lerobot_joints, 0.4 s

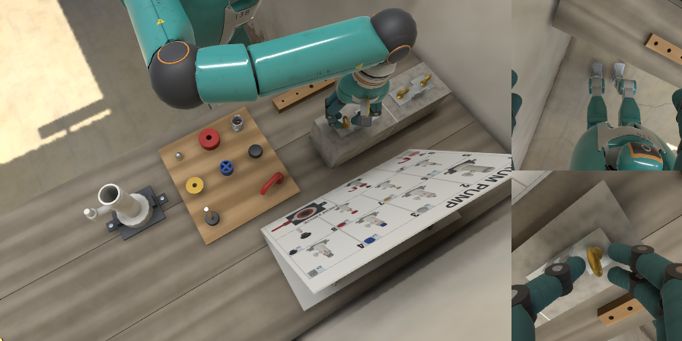R joints 109 62 -74 89 100 -93 -162, 544 -184 981, 0 1 -100, -82 -57 -1, 18, tips 0 -18 146, 12 17 147, -12 17 146. L joints 170 -23 124 96 60 107 -126, 424 117 1176, 0 0 -100, 0 -100 0, 126, tips 0 75 145, 12 -74 147, -12 -74 147. Torso joints 429. Camera 601 -567 1568, -23 28 -93, 80 60 -1
{"right_j1.pos": 109.2, "right_j2.pos": 61.5, "right_j3.pos": -74.0, "right_j4.pos": 89.3, "right_j5.pos": 100.2, "right_j6.pos": -92.7, "right_j7.pos": -162.1, "right_grip.pos": 14, "right_thumb_x.pos": 0.0, "right_thumb_y.pos": -18.3, "right_thumb_z.pos": 145.7, "right_index_x.pos": 11.5, "right_index_y.pos": 17.2, "right_index_z.pos": 146.6, "right_middle_x.pos": -11.5, "right_middle_y.pos": 16.8, "right_middle_z.pos": 146.3, "left_j1.pos": 169.9, "left_j2.pos": -23.3, "left_j3.pos": 123.7, "left_j4.pos": 95.9, "left_j5.pos": 60.0, "left_j6.pos": 107.2, "left_j7.pos": -125.9, "left_grip.pos": 100, "left_thumb_x.pos": 0.0, "left_thumb_y.pos": 75.1, "left_thumb_z.pos": 145.4, "left_index_x.pos": 11.5, "left_index_y.pos": -74.1, "left_index_z.pos": 146.5, "left_middle_x.pos": -11.5, "left_middle_y.pos": -74.1, "left_middle_z.pos": 146.5, "t1.pos": 428.7}

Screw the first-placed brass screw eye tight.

{"right_j1.pos": 109.1, "right_j2.pos": 61.5, "right_j3.pos": -74.1, "right_j4.pos": 89.3, "right_j5.pos": 100.1, "right_j6.pos": -92.6, "right_j7.pos": -161.9, "right_grip.pos": 1, "right_thumb_x.pos": 0.0, "right_thumb_y.pos": -9.3, "right_thumb_z.pos": 145.7, "right_index_x.pos": 11.5, "right_index_y.pos": 9.2, "right_index_z.pos": 147.6, "right_middle_x.pos": -11.5, "right_middle_y.pos": 6.8, "right_middle_z.pos": 145.3, "left_j1.pos": 169.9, "left_j2.pos": -23.3, "left_j3.pos": 123.7, "left_j4.pos": 95.9, "left_j5.pos": 60.0, "left_j6.pos": 107.2, "left_j7.pos": -125.9, "left_grip.pos": 100, "left_thumb_x.pos": 0.0, "left_thumb_y.pos": 75.1, "left_thumb_z.pos": 145.4, "left_index_x.pos": 11.5, "left_index_y.pos": -74.1, "left_index_z.pos": 146.5, "left_middle_x.pos": -11.5, "left_middle_y.pos": -74.1, "left_middle_z.pos": 146.5, "t1.pos": 428.7}
